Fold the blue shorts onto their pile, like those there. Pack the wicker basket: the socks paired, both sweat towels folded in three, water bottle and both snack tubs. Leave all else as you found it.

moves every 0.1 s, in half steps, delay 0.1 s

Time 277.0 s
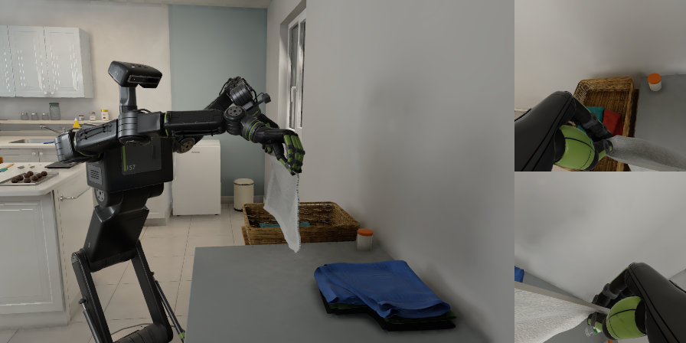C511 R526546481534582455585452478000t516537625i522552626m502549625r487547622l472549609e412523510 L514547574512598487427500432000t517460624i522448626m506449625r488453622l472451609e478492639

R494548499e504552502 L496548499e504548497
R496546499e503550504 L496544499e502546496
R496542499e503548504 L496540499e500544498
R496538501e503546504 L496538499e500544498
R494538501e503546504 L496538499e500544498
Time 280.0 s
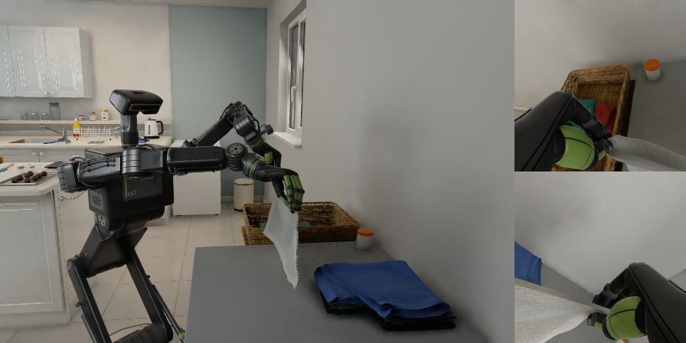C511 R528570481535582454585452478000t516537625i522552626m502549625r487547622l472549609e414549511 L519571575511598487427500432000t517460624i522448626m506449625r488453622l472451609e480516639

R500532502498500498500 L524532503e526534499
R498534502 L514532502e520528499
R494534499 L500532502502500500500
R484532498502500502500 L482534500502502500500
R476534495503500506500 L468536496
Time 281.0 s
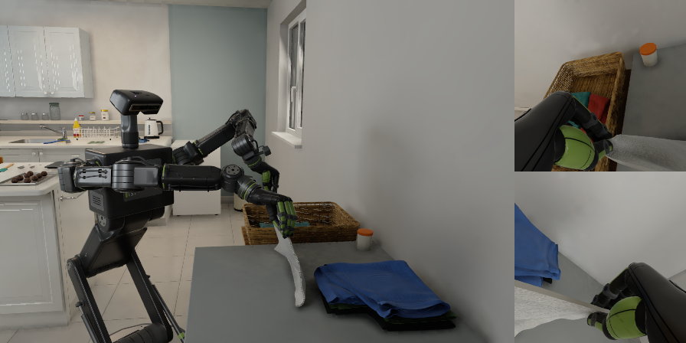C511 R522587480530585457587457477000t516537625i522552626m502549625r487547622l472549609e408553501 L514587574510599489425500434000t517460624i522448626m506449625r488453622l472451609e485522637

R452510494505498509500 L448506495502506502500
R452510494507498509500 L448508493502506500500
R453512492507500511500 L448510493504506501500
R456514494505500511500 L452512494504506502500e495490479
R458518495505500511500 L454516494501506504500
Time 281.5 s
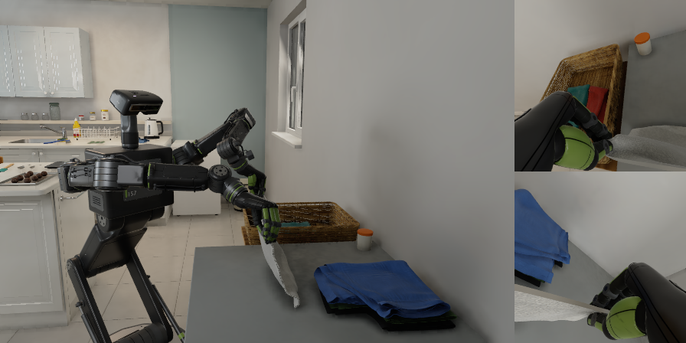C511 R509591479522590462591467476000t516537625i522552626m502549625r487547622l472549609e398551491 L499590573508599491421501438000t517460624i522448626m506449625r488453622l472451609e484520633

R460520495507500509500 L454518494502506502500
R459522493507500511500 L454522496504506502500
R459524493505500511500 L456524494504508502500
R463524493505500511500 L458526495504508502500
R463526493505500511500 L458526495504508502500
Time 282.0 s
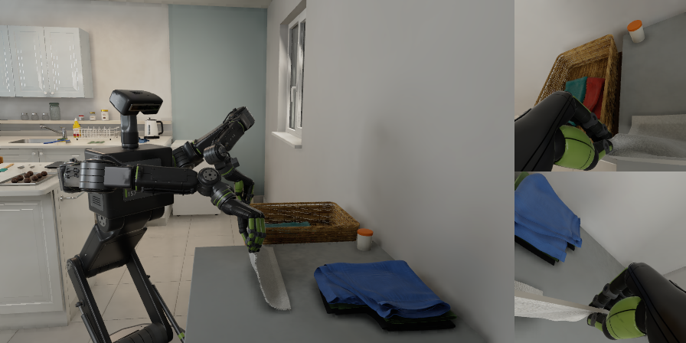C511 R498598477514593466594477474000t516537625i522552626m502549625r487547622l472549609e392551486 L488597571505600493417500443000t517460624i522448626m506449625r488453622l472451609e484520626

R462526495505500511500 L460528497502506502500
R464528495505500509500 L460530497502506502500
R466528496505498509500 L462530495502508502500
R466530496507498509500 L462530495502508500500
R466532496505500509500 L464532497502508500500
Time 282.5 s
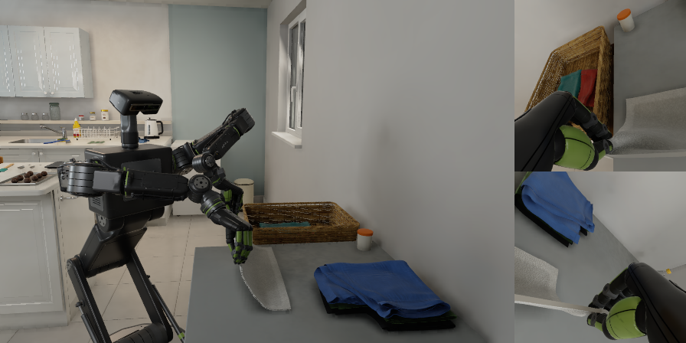C511 R489606476506595470596486474000t516537625i522552626m502549625r487547622l472549609e387553482 L478605570503600495414500449000t517460624i522448626m506449625r488453622l472451609e484522618

R466534496505500507500 L464534497502508502500
R468532496505498507500 L466534498502508502500e495510461
R470534496505498509500 L466536498502508500500
R470534496505500509500 L468536498502508500500
R470534496505500509500 L468536496502508502500
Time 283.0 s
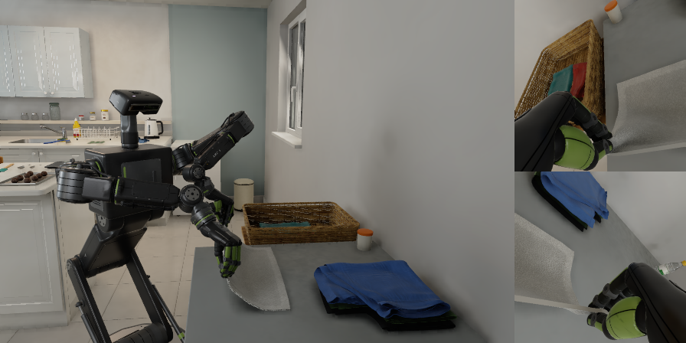C511 R480616475499597474597494475000t516537625i522552626m502549624r487547622l472549609e382556479 L469615569502600496411500455000t517460624i522448626m506449625r488453622l472451609e483525607

R470532496505500507500 L468536498502510502500
R470534498505498507500 L468536498504510501500e503534460
R472536498505498509500m503490495 L470536498504510501500e535594476
R472536496505500509500 L472538498502510500500e557652495
R474536497503500508500 L476538501500508502500e544650502
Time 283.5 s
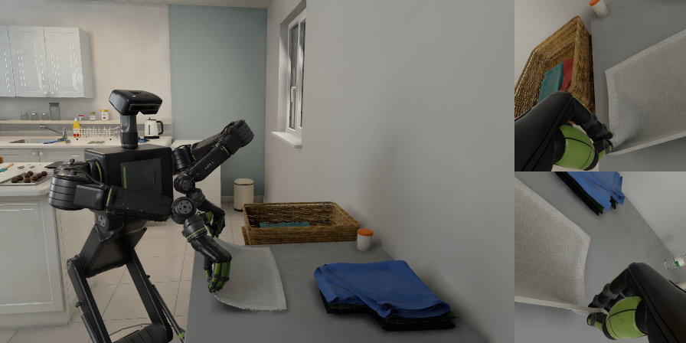C511 R472625474492597479597502475000t516537625i522552626m502548624r487547622l472549609e378560477 L461625567501600499407500464000t517460624i522448626m506449625r488453622l472451609e489545599

R478532499503500506500 L478534501500508500500e517602492
R478526497503500504500 L478528499502508500500e504570488
R482520498503500504500 L482522500502506500500e499542490
R488514498 L488516500500504500500e499526494
R494506501502500502500 L494508501e500514498
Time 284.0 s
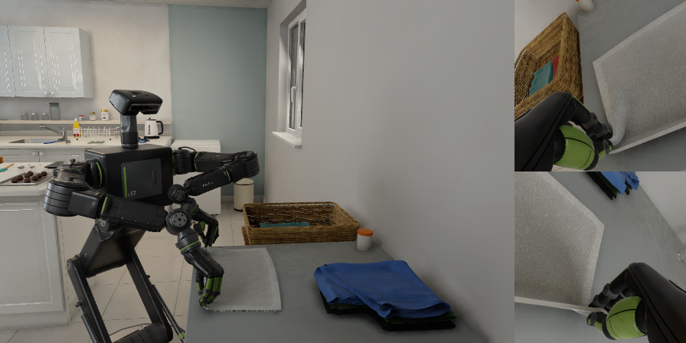C511 R467633473488597481597507475000t516537625i522552626m502548625r487547622l472549609e377562476 L456633567500600500405500470000t517460624i522448626m506449625r488453622l472451609e491562597

hold
hold
hold
R496498499i496474487m503491495 L496498501502502500500t504462478m499511494r500499500e499490496
R494498499t503531485i498485493m502499498r499508501l498507501 L494498501504506501500t502475488i498513494m499502498r499492501l498493501e493482489
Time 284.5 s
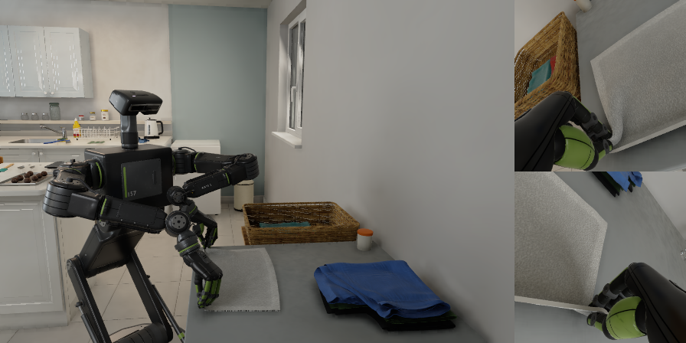C511 R467634473487597482597509476000t516537625i522552626m502548625r487547622l472549609e376563476 L455634567500600500404500470000t517460624i522448626m506449625r488453622l472451609e491563597

R488496500t500501497i499508500m500516501r499521502l497517502 L490498501504508501500t499503499i499490501m499487500r499480501l497482502e490482485
R484496500t497480500i498523500m498526501r498531501l500529500 L486498502504510501500t498523501i500476500m500474501r499470501l500474500e492482485
R480496497t497475500i495525499m500522500r500520499 L484496502506510501500t498528501i500477498r500479500l502477499e490480483
R478494499i497520498m500515499r502508498 L484494500506508503500i500482498m500483500r501491498l502487498e486478482
R476492499t500491499i499508499r502504498l501505499 L484492500508508503500t500508500i500493499m500494500r501496498l501494499e486478482
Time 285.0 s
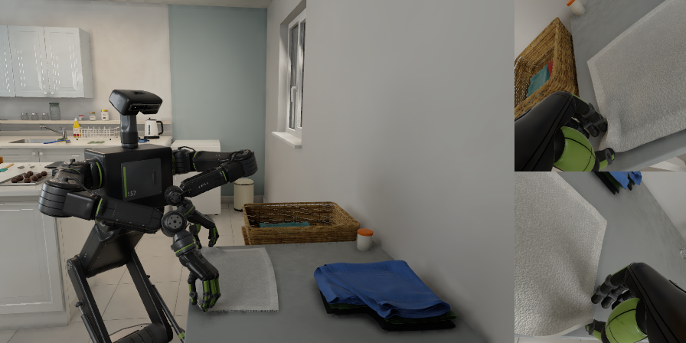C511 R463634472487597482597508475039t515520625i521574626m504574625r486575623l472577610e372562474 L452634567499600505402500478040t515481625i521425626m504426626r487425623l472423610e488557592

R478490497t500498499i500502500m500503500 L484490502508508501500t500501500i500499500e488474482
R484490498 L488488502506508501500r500497500e488476486
R488488498 L492488501506506501500t500499500e489476491
R492486501 L496486501e491474495
R494484501500502498500 L500486502e494474499
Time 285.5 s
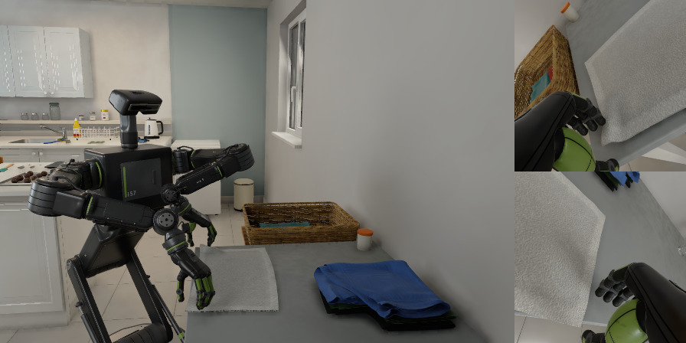C511 R458632471487597482597509475048t515515624i521578625m504578625r488579621l472580609e368561473 L449631567498599511401500484047t515485624i521422625m504422626r487422621l472420609e484551588

R496482501500504498500 L500484502502500500500e498478502
R498482502500504498500 L500484502
R498480504 L500482500
R498478502502502498500 L500482502
R498476502502502498500 L500482502502500500500
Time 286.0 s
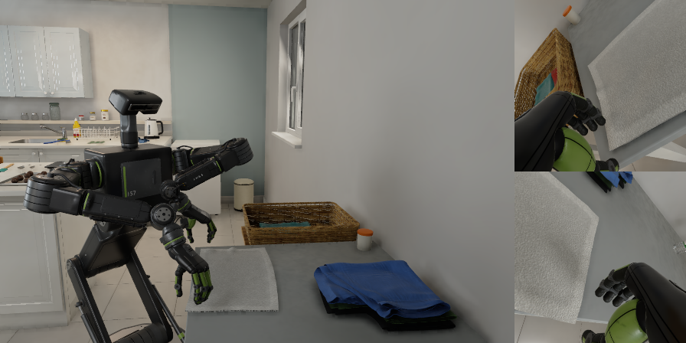C511 R458627471488598483596507473048t515515624i521578625m504578625r488579621l472580609e366559472 L449627567498599512401500484047t515484625i521422625m504422626r487422621l472420609e484547589

R498476502500504498500 L500480502
R498474502 L500478500e499476508
R498472502500502498500 L502476500e493470507
R498472502502502498500 L502478500502500500500e493468507
R498476502502502498500 L500480500e495468507
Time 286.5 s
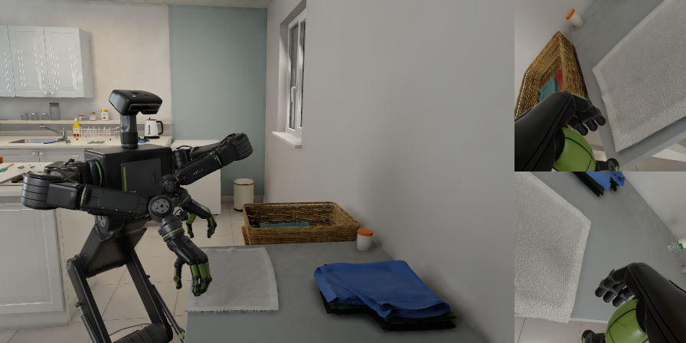C511 R457621471489598484595506471048t515515624i521578625m504578625r488579621l472580609e365556472 L449622567498599513401500484047t515484625i521422625m504422626r487422621l472420609e483540590

R500482502500502498500 L500486500
R500486502 L500490502
L500494502
hold
hold
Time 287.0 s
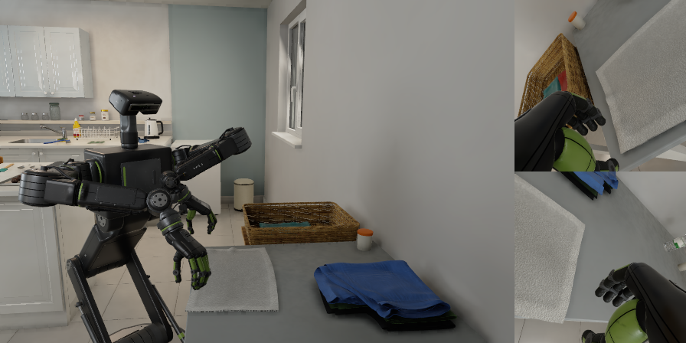C511 R457618471490598485595505470048t515515624i521578625m504578625r488579621l472580609e364555472 L449619566498599514401500484047t515484625i521422625m504422626r487422621l472420609e482538591

hold
hold
R501498504
R503498504
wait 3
R499490504500504500500 L510490501500504500500e500478514
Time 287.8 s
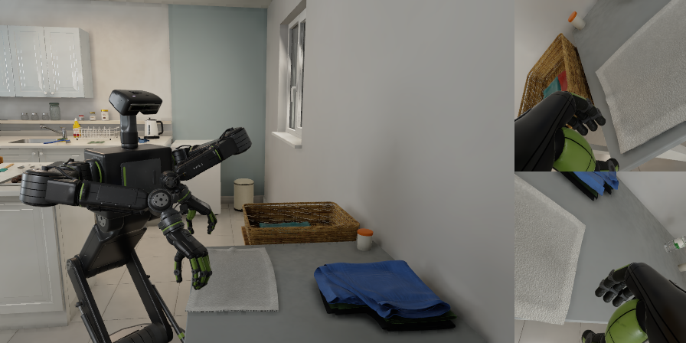C511 R458618471490598485595505470048t515515624i521578625m504578625r488579621l472580609e365555472 L449619566498599514401500484047t515484625i521422625m504422626r487422621l472420609e482538591

R497482506500506498500 L524482501498510500500e498458530
R495472509502510496500 L538470499496516499500e508460549
R493468511503514494500 L551462498496520499500e521472569
R494462515505516495500 L561458498496524501500e525478586
R495462522505518495500 L567458497494526501500
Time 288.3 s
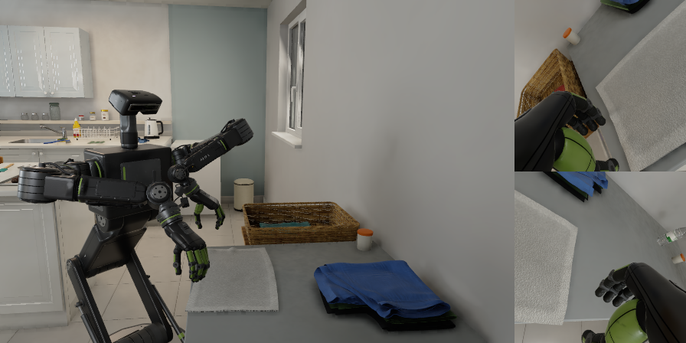C511 R457611473492599488592503460048t515515624i521578625m504578625r488579621l472580609e363552472 L461612565499599512400499499047t515484625i521422625m504422626r487422621l472420609e485529606

R495464526505518493500 L565462498494528499500
R494470528503518492500 L560468502494528497500e527514590
R494476529503518494500 L554478503494530499500
R493482535505518495500 L552486505496532499500
R495484542505518495500 L550492506496532499500
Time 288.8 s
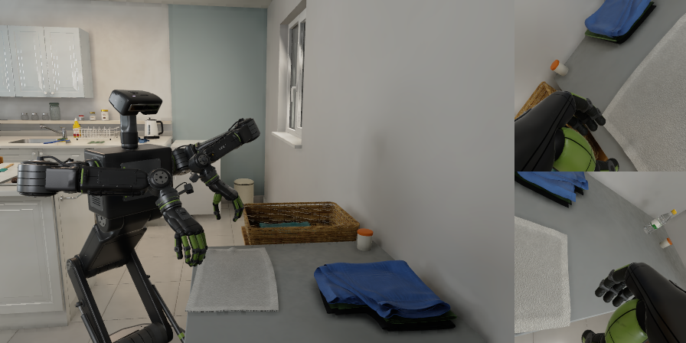C511 R455605481496600493584499445048t515515624i521578625m504578625r488579621l472580609e363549473 L477605565501600507404499526047t515484625i521422625m504422626r487422621l472420609e491532630

R496484548504516497500 L546492504496532499500
R497486554504516497500 L544492504496532501500
R497488558504516497500 L544492506498534502500
R496490562504516497500 L542494505498534502500
R496490564504516497500 L538494505496534501500
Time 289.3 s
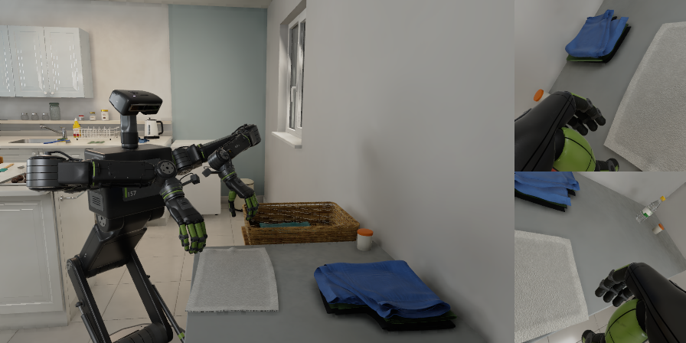C511 R455602496499600498574499433048t515515624i521578625m504578625r488579621l472580609e369546475 L489603566501600504416499554047t515484625i521422625m504422626r487422621l472420609e492540650

R496492566504516497500 L534496504496532501500
R495492568504516497500 L530496504498534500500e490518543
R495494568505516495500 L526496503498534500500
R495498568505516495500e545484526 L522496503498532502500
R495502568504516497500 L518500504498532502500
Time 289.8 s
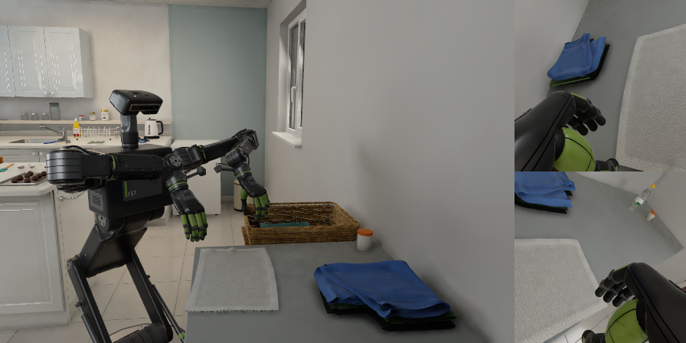C511 R454600514503600502563499422048t515515624i521578625m504578625r488579621l472580609e380542481 L497603567500600501436499577047t515484625i521422625m504422626r487422621l472420609e489546662

R497502568502516496500 L518502504498532502500
R497506570501516496500 L518504504498532502500
R497510572501516496500 L516506504500532502500
R498514574502516496500 L514510504500532502500
R498516574502516496500 L512512504498532502500
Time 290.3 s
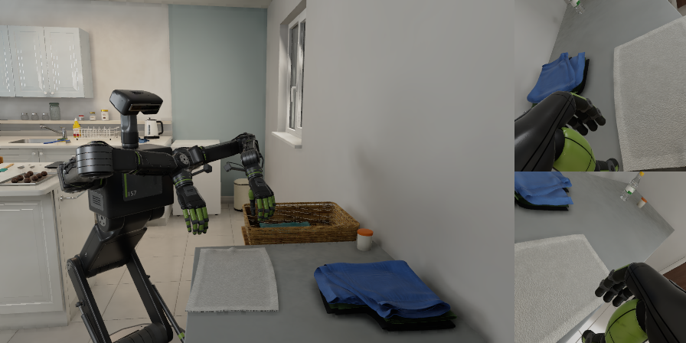C511 R454603533507600502551498414048t515515624i521578625m504578625r488579621l472580609e395541491 L502605568497600500462499593047t515484625i521422625m504422626r487422621l472420609e488551666

R498520576502516496500 L510514503498532502500
R498522578502516496500e560500566 L508514503498532502500
R499520572501514496500e552498565 L503514504500530502500
R498518562500512498500e545506558 L501512504500526500500
R498516548502508498500 L500508502500518500500
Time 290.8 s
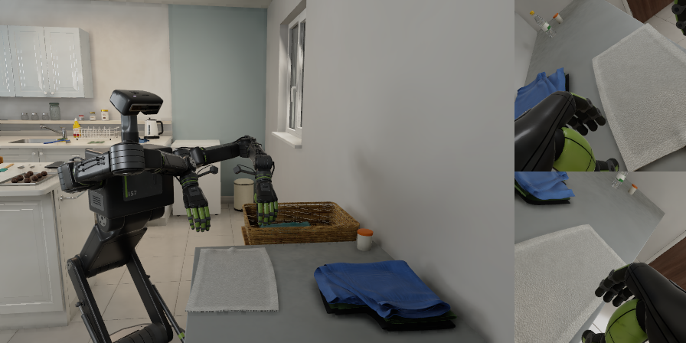C511 R454609552509600502538498408048t515515624i521578625m504578625r488579621l472580609e409543507 L505609569495600500489500599047t515484625i521422625m504422626r487422621l472420609e489554666

R498510532500506498500 L498506500500512500500
R498504516 L496502499500508500500
R497500506
hold
hold
hold
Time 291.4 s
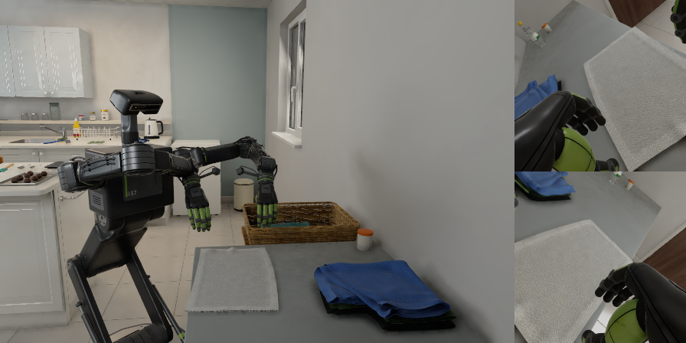C511 R454610557510599502536498407048t515515624i521578625m504578625r488579621l472580609e413544512 L505610569495600500495500600047t515484625i521422625m504422626r487422621l472420609e489554666

hold
R496498498 L496498498
hold
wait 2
R498502504 L498502502
R499508510500502500500 L498508502
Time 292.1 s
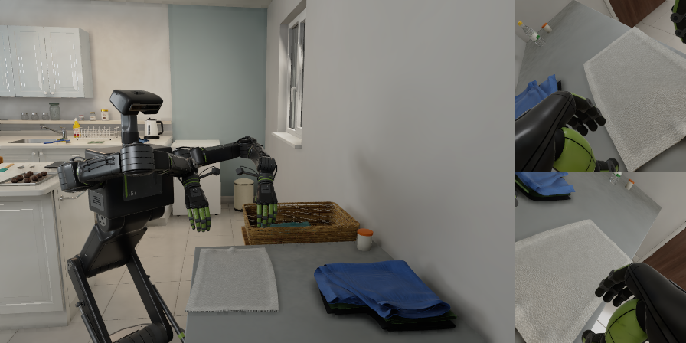C511 R454610556510599502536498407048t515515624i521578625m504578625r488579621l472580609e412544511 L504611568495600500495500600047t515484625i521422625m504422626r487422621l472420609e489554665

R498516516e515528512 L496514503
R499522520500504500500e519544512 L496518503
R499526522e520544519 L496524501500502500500
R499530524500504498500 L496530501
R499532522500506498500e517538522 L496532503500502500500
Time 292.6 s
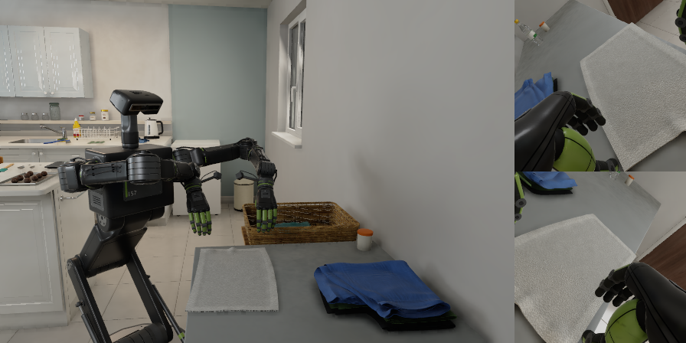C511 R454617562510599501533498406048t515515624i521578625m504578625r488579621l472580609e417552516 L504617569494600500496500600047t515484625i521422625m504422626r487422621l472420609e490556665

R499534520e516550520 L496532503
R500534518500504500500e512558516 L496532501500502498500
R500534516500504500500e510560515 L494532501e503504494
R500534512500506500500e508548515 L494532501500502500500e502498496
R501536508e504542513 L496532499
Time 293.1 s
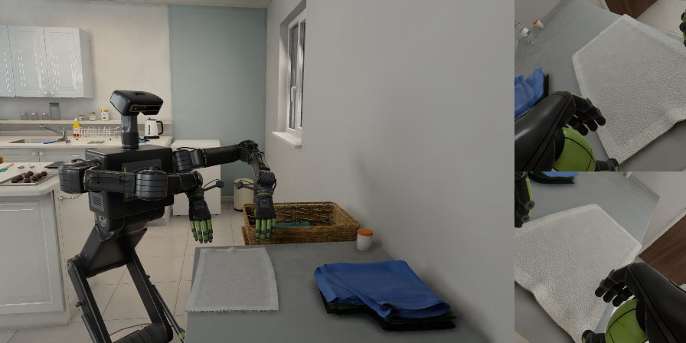C511 R455627567510599501528498404048t515515624i521578625m504578625r488579621l472580609e420566520 L504626570495600500497500600047t515484625i521422625m504422626r487422621l472420609e490557664

R501538506500502500500e501554510 L496538501
R499536506e497556506 L496536499
R499532504e495552505 L494532499
R500528502e495544505 L494528499
R500522500e496532503 L496520499
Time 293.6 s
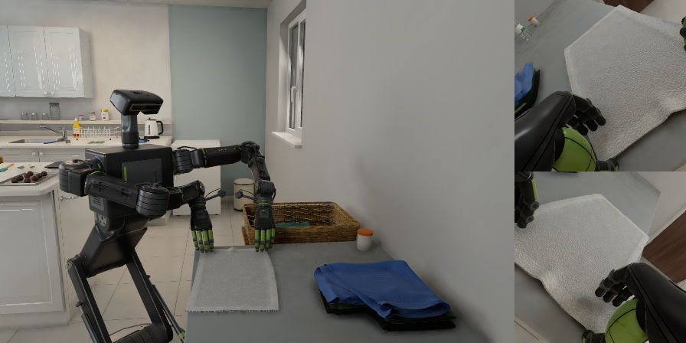C511 R456636568510599501528498404048t515515624i521578625m504578625r488579621l472580609e419580521 L503636570495600500498500600047t515484625i521422625m504422626r487422621l472420609e492559662

R498516500e496522503 L498514500e498514498
L498508502
Rm500500501
hold
Ri500499500
Rt500505500i500495500m500496501r500495500l500496500 L498506502t500495500i500504501m500504501r500505500l500505500
R498506498 L498506500
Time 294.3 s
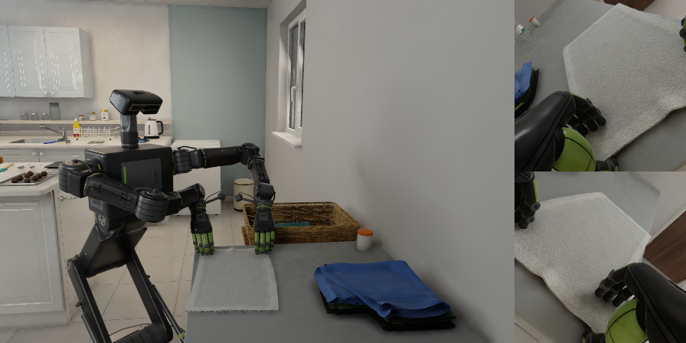C511 R456638568511599500528497404047t515515624i521578625m504578624r488579621l472580609e419582522 L503637570495600499498501600046t515484625i521423625m504423625r487422621l472420609e492561662

R499506496i500495500l500496500 L496506498t500495500i500505500m500504501r500505500l500505500
R499506494t500504500i500495500m500496500r500496500l500496500 L496506498t500495500i500507499m500505500r500505500l500505500
R499506494i500496500m500496500r500496500l501496500 L498506498i500507500m500505500r500505500l500505500
R499506494i500495500m500497501r500496500l501495500 L499506496t500496500m500505500r500505500l500505500
R499506494t500504500i500495500m500497501r500496500l500495500 L497506496t500495500i500505500m500504500r500505500l500505500
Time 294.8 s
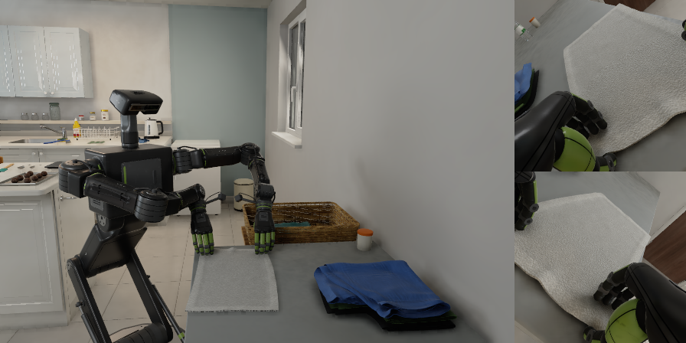C511 R456638567511599500527497404036t515520624i521570625m504572624r488571621l472573609e418582520 L503637568495600499498501600031t515477625i521431626m504430625r487430622l472429609e492561661

R501506494i500495500m500497501r500496500l500495500 L497506496t500495500i500507500m500504501r500505500l500505500
R501506494t500504500i500495500m500497501r500496500l500495500 L497506496t500495500i500506500m500504501r500505500l501505500
R499506494t500504500i500495500m500497501r500496500l500494500 L496506498t500495500i500506500m500504501r500505500l501505500
R499506494t500504500i500495500m500498501r500496501l500495500e495514495 L496506498t500495499i500507499m500504500r500505500l500505500
R499506494t500505500i500495500m500497501r500496501l500494500e493518493 L496506498t500494499i500507499m500505500r500505500l500505500
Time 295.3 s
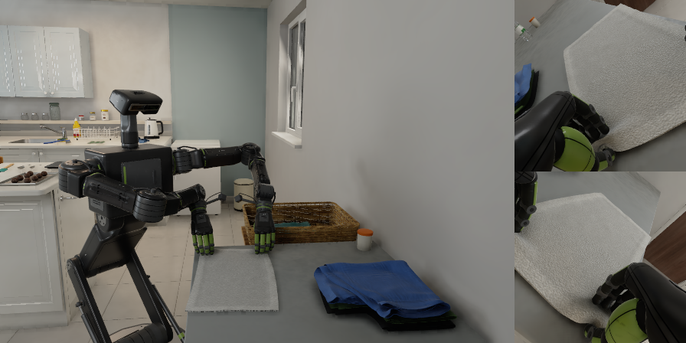C511 R457638565511599500528497404025t515524624i521563625m504565624r488565621l472565610e417582519 L503637566495600499498501600017t515470625i521439626m504437625r487438622l473437609e493561659

R499506494t500505500i500495500r500496500l500494500e495514495 L497506496t500495500i500507500r500505500l500505500
R499506494t500505500i500495500m500498501r500495500l500494500 L499506496m500504501r500505500l500505500
R501506494t500505500i500495500m500498502r500495500l500494500 L499506496t500495500i500506500m500504501r500505500l500505500
R501506494t500505500i500494500m500498502l500494500 L497506496t500497499i500507498m500504500r500505500l500505500
R501506494t500505500i500494500m500498502r500495500l500494500 L497508496i500507498m500505500r500505500l500505500
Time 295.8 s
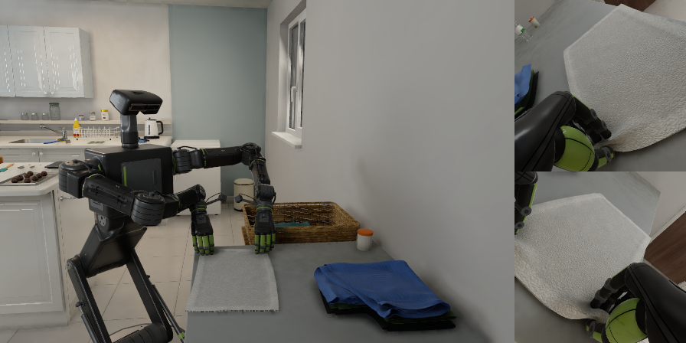C511 R457638563511599500528497404013t515530624i521557626m504559624r488558622l472556610e417584518 L503637565495600499498501600009t515469625i521446626m504444625r487445622l472444609e493560657

R501506494502500500500t500505500i500494499m500498501r500495500l501494500 L497508496i499502499m500505500r500506500l500505500
R501506494t500506500i500494499m499497501r500496500 L497506496r500505500
Rt500507499i500495498m499497501r500495500 Lm500504500
R498506498t500503499m500497501r500495500 Lm500504500
Ri500499500m500499501r500495500 Lt502487497i500504499m500501499
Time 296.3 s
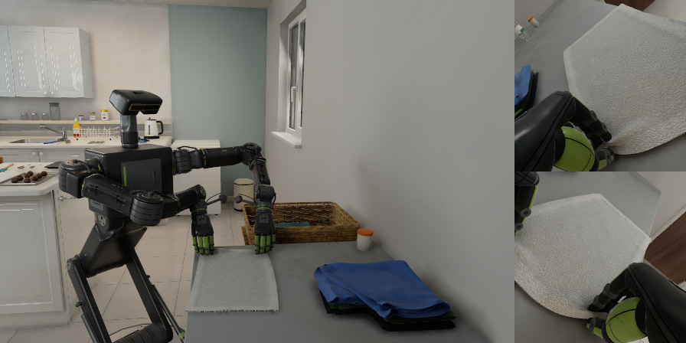C511 R458637562511599501527498404004t515532626i521551626m504553624r488551622l473549610e416583517 L503637563495600500498500600007t514471625i521449625m504450625r487453622l472450609e494560656

Rt501520494i499491497m500499499 Lt504471490i499512495m500505497
Rt503536485i498484492m500496497 Lt506457480i498520490m500509494
Rt505546476i497478488m501492496 Lt507456477i498522488m501510494
Ri497477488m501491496 L498506502i498521489
Lm502511495
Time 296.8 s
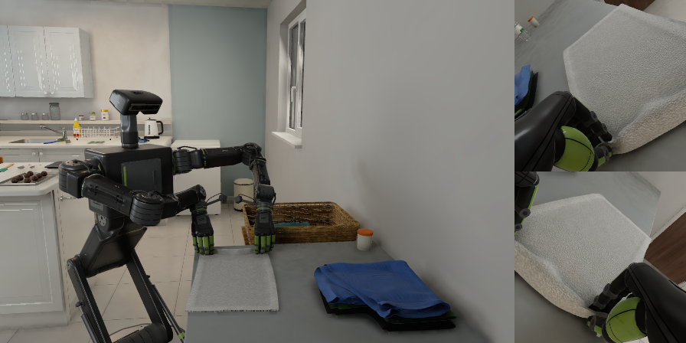C511 R458638562511599501527498404001t516536625i521551626m504552624r488547621l473548610e416583517 L503637563495600500498500600001t513466624i521450625m503450624r487453622l472450609e494560656

hold
Lm498512494
R498502500 L498502502t507458478i498522489
R498496498t505543476 L498496502
R499484496 L498484498m502513494
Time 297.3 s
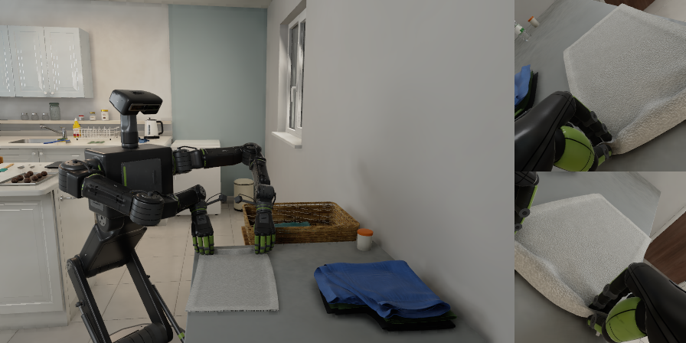C511 R458637562511599501527498404001t516536625i521551626m504552624r488547622l473548610e416583516 L503637563495600500498500600001t513466624i521450625m503449625r487453622l472450609e494560656

R497472494 L497472496t508457477i498523488
R497462492 L497460492l500501500
R497458490 L496456487t508456477
R498458484 L496456481
R499458478 L499458478i497523488m504513494
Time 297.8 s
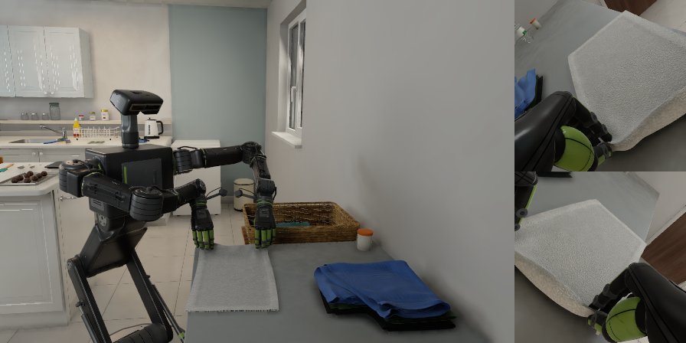C511 R458629560511599501528498404000t516537625i522551626m504553624r488547622l473548610e416576513 L503629561495600500498500600001t513466625i521450625m502450625r487453622l472451609e494558656

R498460471 L500462472i497524488e505484476
R498466467e489458474 L498466467t508456476e506480472
R499470464e487448472 L499468464t508455476
R499474462e483456472 L501474464t508454476i497523488m504514493
R499480460 L499480462
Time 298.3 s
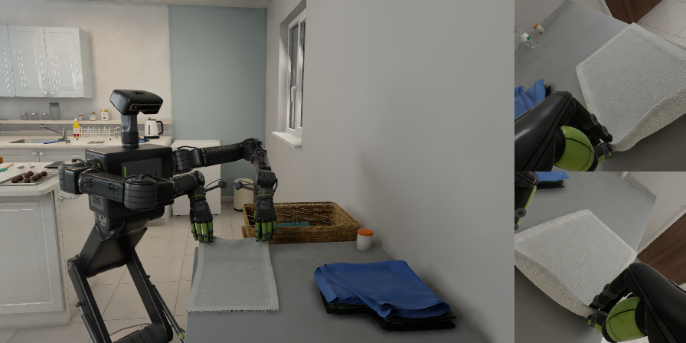C511 R458621551511599501527498404000t516537625i522551626m504553624r488547622l473548610e413565506 L503620553495600500498499600001t513467625i521452625m501450626r487453622l472451609e495553648

R499484458 L499482458
R500490456e479482473 L500490456
R500496454e477470473 L500496456
R500500456e479464477 L500502456
R500502456e479464479 L500502456
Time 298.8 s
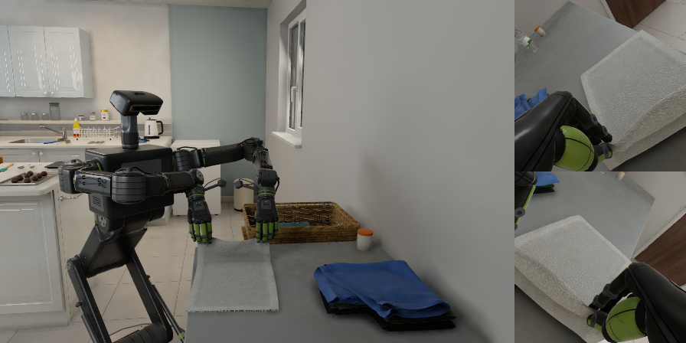C511 R459618539510599501527498404000t516537625i522551626m504553624r488547622l473548610e407558499 L504618541495600501498499600001t513466625i521451625m503450626r487453622l472451609e497552637

R500508456e479476479 L499508458
R499512458 L499514460
R499518460 L501520462
R499526464 L500524466
R498530466 L500528468
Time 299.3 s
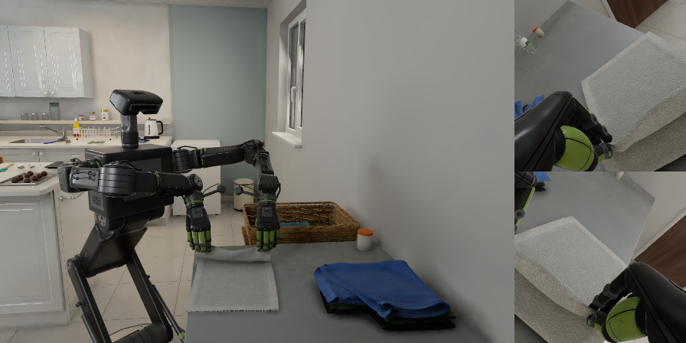C511 R460621529510599501527498404000t516537625i522551626m504553624r488547622l473548610e402556494 L505621531495600501498499600001t513466625i521451625m503450626r487453622l472451609e497554628

R500530470 L500530472
R499530476 L499532478
R498530482 L498530484e498514471
R498524488 L498524488
R497518492e495522493 L497518492
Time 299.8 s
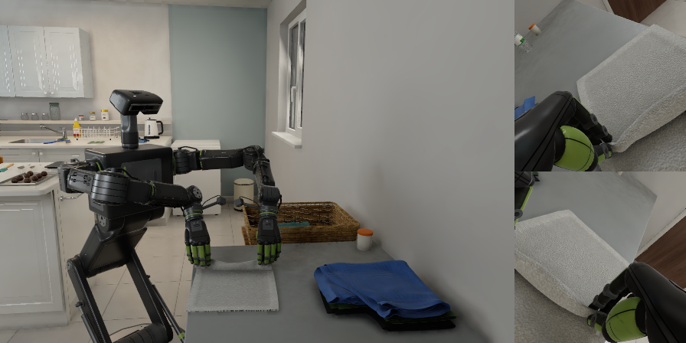C511 R460631521510599501527498404000t516537625i522551626m504553624r488547622l473548610e399561490 L505631524495600500498499600001t513466625i521451625m503450626r487453622l472451609e497559619

R499508496e495518493 L499510496
R498504498e498510498 L498504498
hold
hold
Rt505542477 Lt508455476
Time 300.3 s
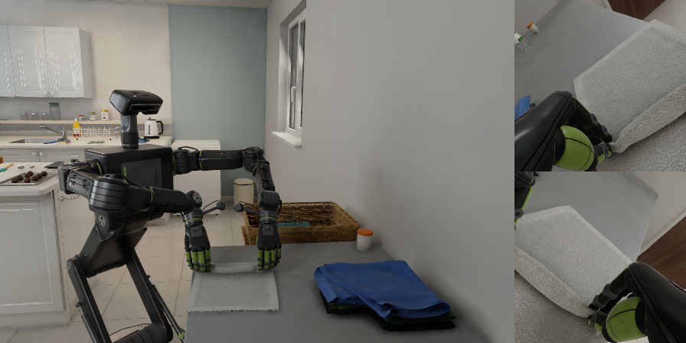C511 R460633520510599501527498404000t516537625i522551626m504553624r488547622l473548610e399564490 L505633523495600500498500600001t513466625i521451625m503450626r487453622l472451609e497559617

R496498498t503536482i497480491m501494497r499504501l498504500 L496498498t507461481i498518491m502510494r500496500l499496501
R497498494t500512494i499500498m500507500r499515502l496514502 L497500494t504484494i500499499m501494499r499485502l498485502
R498498488t499486500i499520500m500516501r499525501l498524501 L497500490t502510499i500481501m500480500r499475502l499477501
R498500484t499478500i500525499m500520500r500524499l501526499 L498498486t502519500i500475501m501479500r500478500l501478499
R498500482t500474500i499524498m500518500r501514499 L498498482t502524500i499476499m502483499r501487499
R499498480t500487500i500512499m500511500r501509499 L499498480t500513500i500486499m501488499r501491498l501491499
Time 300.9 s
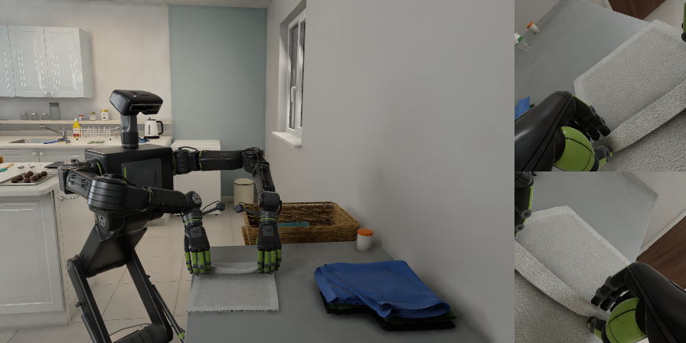C511 R460633518510599501527498404033t515523625i521572626m504570625r487572622l471575610e397563488 L505633520495600500498500600032t515477625i521431626m503430626r487429623l471427610e496560614

R499496478t500497500i500503500l501503499 L499496478t500504500i500495499m501494500l501494499
R499496478i500499501 L497496477t500499500
R499496480 L499496480
R499496480 L499496480
R499496478 L499494478
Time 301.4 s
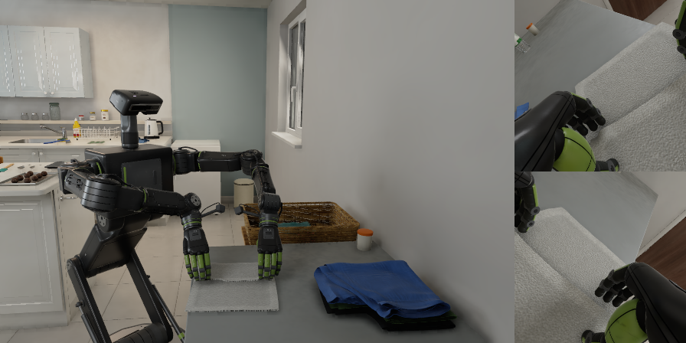C511 R461633512510599501527498404047t515516624i521578626m504578625r488579622l472580609e394563486 L506633515495600500498500600047t515484624i521422625m504422626r487422621l472420609e495562609

R499494478 L499494478
R499492480 L499492480
R499490480 L499490480
R499490480 L498488482
R498488482 L498488484
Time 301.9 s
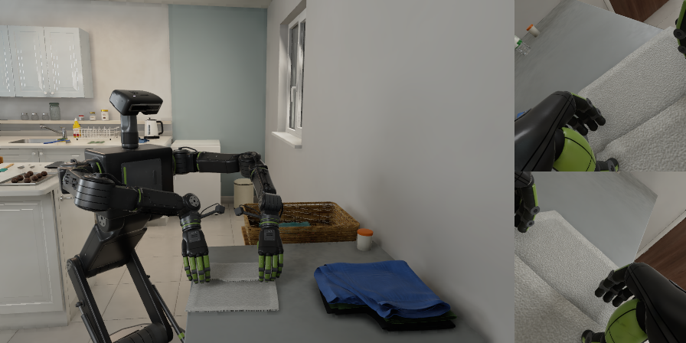C511 R461632507510599501527498404047t515516624i521578626m504578625r488579622l472580609e392562484 L506632509495600500498500600047t515484624i521422625m504422626r487422621l472420609e494563604

R498486486 L498488486
R500486488 L500486486
R500486488 L500484488
R500484488 L500482488
R497482490 L499480490
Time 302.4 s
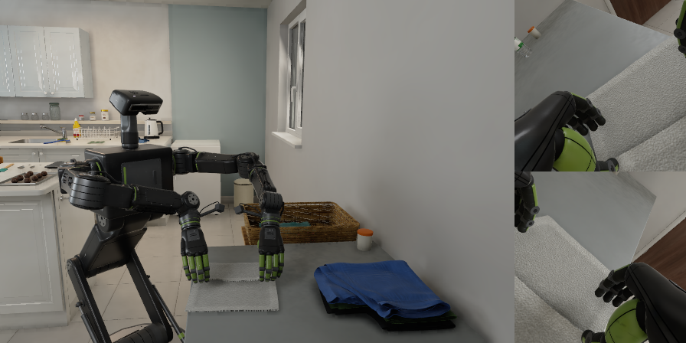C511 R461628502511599501527498404047t515516624i521578626m504578625r488579622l472580609e389559482 L506629505495600500498500600047t515484624i521422625m504422626r487422621l472420609e492563600

R497480490 L499480490
R499478490 L497478490
R499476492 L497478492
R499476494 L499476494
R499476494 L499474494
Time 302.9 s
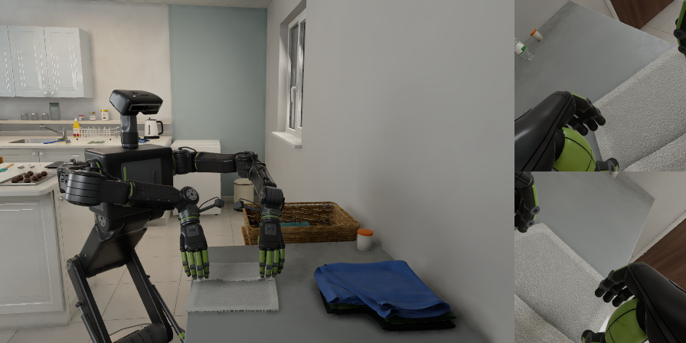C511 R461623499511599501527498404047t515516624i521578626m504578625r488579622l472580609e387556481 L507624502495600500498500600047t515484624i521422625m504422626r487422621l472420609e491561598

R499476496 L499476496
R497478496 L498478498
R498484498 L498482498
R498488500 L496486499
hold
